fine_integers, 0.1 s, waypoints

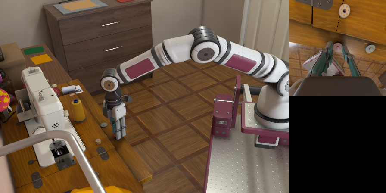R 587 -623 31, -1 -1 -100, -51 -86 1, 28. Camera 1448 -226 795, -80 -25 -54, -27 96 -5
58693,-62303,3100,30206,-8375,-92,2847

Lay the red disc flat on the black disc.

58690,-62315,2681,30176,-8288,-4,197
